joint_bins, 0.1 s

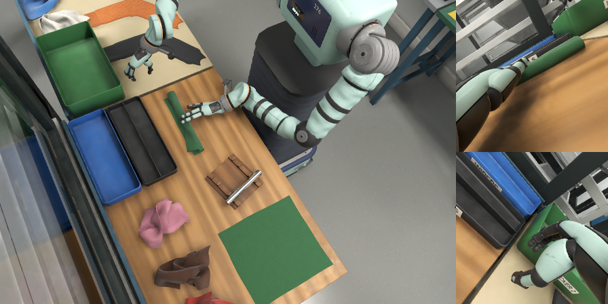R joints 60 52 -64 93 61 -73 82, 574 -202 907, 0 -1 -100, 100 0 0, 46, tips 13 10 104, 17 69 105, 4 69 105. L joints 34 16 -75 86 -15 -78 134, 444 -35 773, 47 -28 -84, -89 -14 -44, 27, tips 47 -87 63, 22 -122 80, 4 -131 82. Torso joints 293. Base. Camera 751 552 1938, -27 -31 -91, -87 49 8

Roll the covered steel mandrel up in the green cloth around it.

128 128 128 128 128 128 128 146 128 128 128 128 128 128 128 128 128 130 127 129 125 128 131 128 36 128 128 128 128 128 128 128 128 128 128 128 128 128
